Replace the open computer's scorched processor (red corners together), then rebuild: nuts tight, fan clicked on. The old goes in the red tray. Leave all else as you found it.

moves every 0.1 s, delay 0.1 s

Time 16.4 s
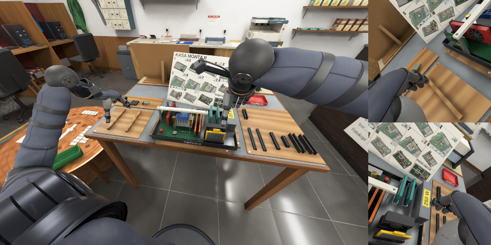C542 R539563331500600500543500590096t515488623i521606624m504606625r487607622l472604602e599525270 L427583355500600500457500410096t515512623i521394624m504394625r487393622l472396602e386589285

hold
B498500506
B492500520
L499500499 B485499538
L497499497 B479499553
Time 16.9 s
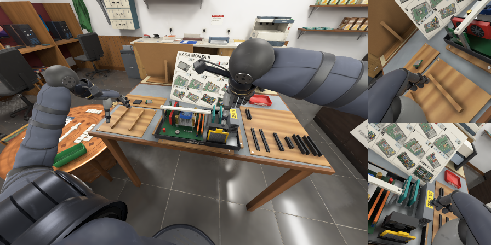C543 R538564331500600500543500590096t515488623i521606624m504606625r487607622l472604602e599525269 L427583355500600500457500410096t515512623i521394624m504394625r487393622l472396602e387589287

R496498498 L496499497 B477499560
B477499560
B479499553
B485499538
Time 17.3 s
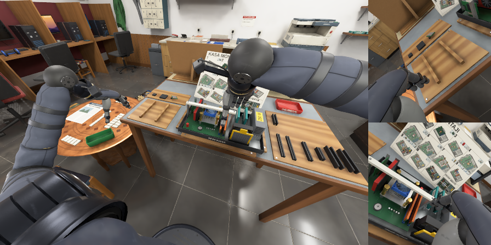C542 R538563331500600500543500590096t515488623i521606624m504606625r487607622l472604602e600525269 L427583355500600500456500410096t515512623i521394624m504394625r487393622l472396602e389590288

L502500501 B492500519
R503501501
L504500502
hold
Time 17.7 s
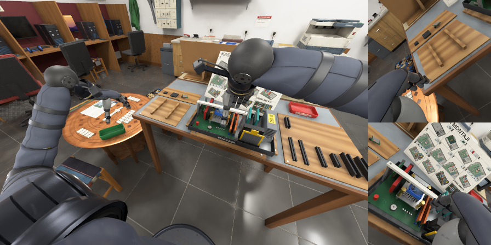C542 R538563331500600500543500590096t515488623i521606624m504606625r487607622l472604602e599525270 L427583355500600500457500410096t515512623i521394624m504394625r487393622l472396602e386590285

hold
hold
hold
hold
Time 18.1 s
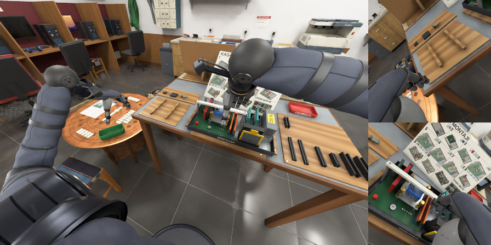C542 R538563331500600500543500590096t515488623i521606624m504606625r487607622l472604602e599525270 L427583355500600500457500410096t515512623i521394624m504394625r487393622l472396602e387589285

R513500494
R527500487
R540500481
R548499478
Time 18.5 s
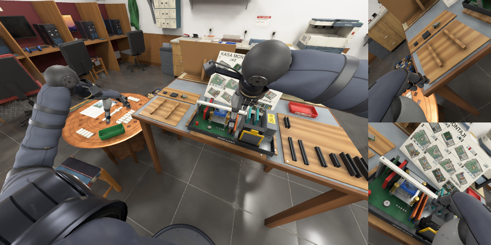C542 R546563327500600500543500590096t515488623i521606624m504606625r487607622l472604602e604526267 L427583355500600500457500410096t515512623i521394624m504394625r487393622l472396602e387589285

R550499477
R550500477
R550500477
R549500477
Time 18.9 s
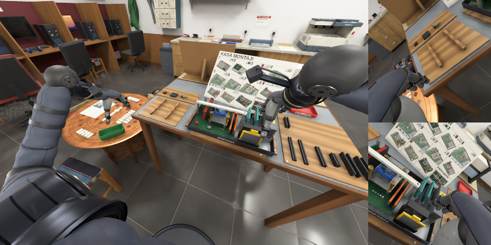C542 R568563318500600500543500590096t515488623i521606624m504606625r487607622l472604602e620529251 L427583355500600500457500410096t515512623i521394624m504394625r487393622l472396602e386589285

R541500480
R531500485
R516500493
R505500498
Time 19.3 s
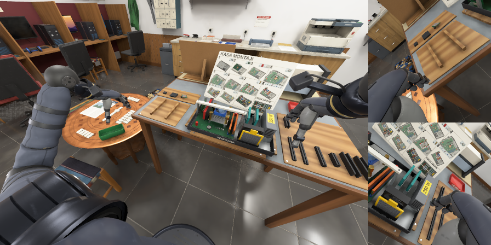C542 R583563310500600500543500590096t515488623i521606624m504606625r487607622l472604602e630534234 L427583355500600500457500410096t515512623i521394624m504394625r487393622l472396602e386589285

hold
hold
hold
Lr500502500
Li501500500m501500500r500520501l501508504
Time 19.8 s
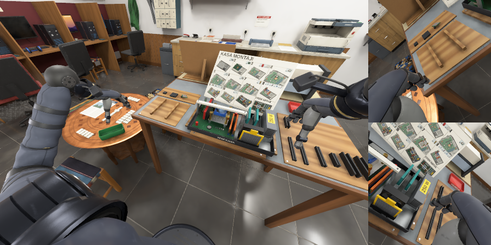C542 R584563310500600500543500590096t515488623i521606624m504606625r487607622l472604602e630534233 L427583355500600500457500410096t515512623i521394624m504394625r487393622l472396602e386589285

Li502500500r501552487l503537506
Lm502500500r502563458l507561486
Li502500500r502543447l507555457
Lr502516459l505528453
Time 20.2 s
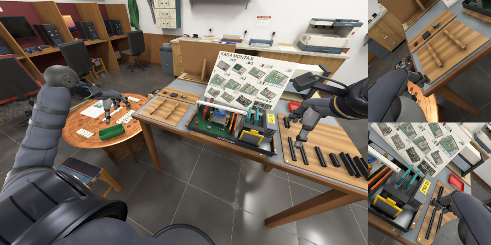C542 R584563310500600500543500590096t515488623i521606624m504606625r487607622l472604602e630534233 L427583355500600500457500410096t515512623i523394624m505394625r489454596l475447601e386589285

Lr501502485
Lr500500498l500499493
Lr500500498l500500498
Lr500499497l500500498e504505503
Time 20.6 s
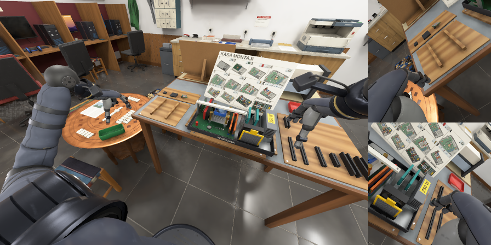C542 R584563310500600500543500590096t515488623i521606624m504606625r487607622l472604602e630534233 L427583355500600500457500410096t515512623i524395624m506394625r490460569l479461562e386589285

Lr500500498l500500498e509510507
Lr500500499e512512508
L506499501t500493501i500510501m500508500r500500499
R500500500 L520497503t500488501i500515501m500512500e495487505
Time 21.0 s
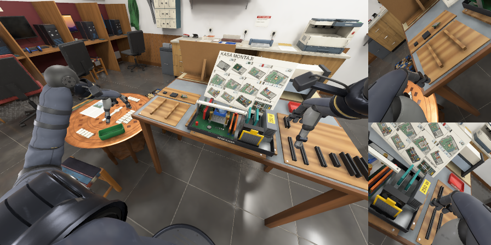C542 R584563310500600500543500590096t515488623i521606624m504606625r487607622l472604602e630534233 L427583355500600500457500410096t515512623i524395624m506394625r490460567l479461560e389593287

L535496505t500488501i500514500m500512500e490476509
L548495506t500487500i500511500m500512500
L552494507t500487500i500512500m500512500e497467523
L547495506t500487500i500513500m500512500e501468524
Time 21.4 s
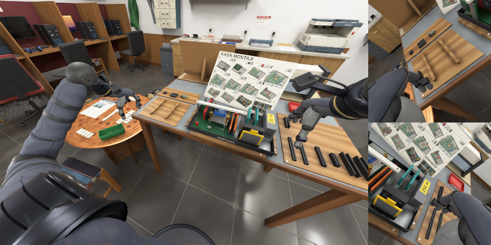C542 R584563310500600500543500590096t515488623i521606624m504606625r487607622l472604602e630534233 L444581357499600500456499410070t515497624i524413625m506410625r490460566l479461560e387584292

L542495506t500487500i500512500m500512500e504471523
L539496505t500489500i500505500m500512500e510478524
L537496505501499499500t500492500i500505500m500505500e519494527
L537497506t500498500m500505500e529509530
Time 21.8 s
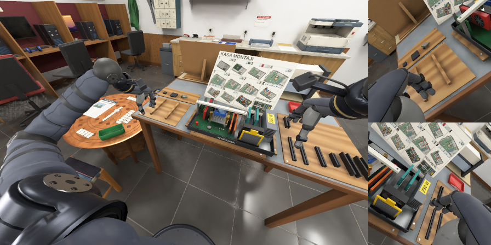C542 R584563310500600500543500590096t515488623i521606624m504606625r487607622l472604602e630534233 L461580360499600500457499410041t515482624i524425625m506425625r490460566l479461560e389571302

L542496507t500502500i500501500m500501500e540516534
L549496507500500499500t500494499i500504499m500505499r500500499l500499499
L555495507t500498500i499500500m500501500r500499500
L557495507t500493499i500504499m500503499r500500499
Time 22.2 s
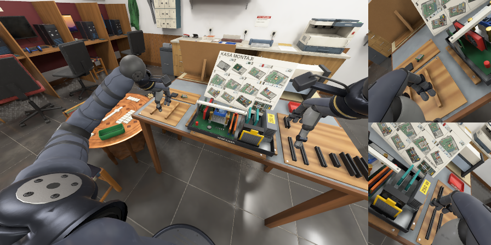C542 R584563310500600500543500590096t515488623i521606624m504606625r487607622l472604602e630534233 L480578363500600500457500410035t515479624i524429625m506428625r490460566l479461559e405576317

L557495507t500501500i500498500m500499500r500500501e550497526
L556496507501499500500l500500501e546489522
L555497508e547489518
L556498508i500499501
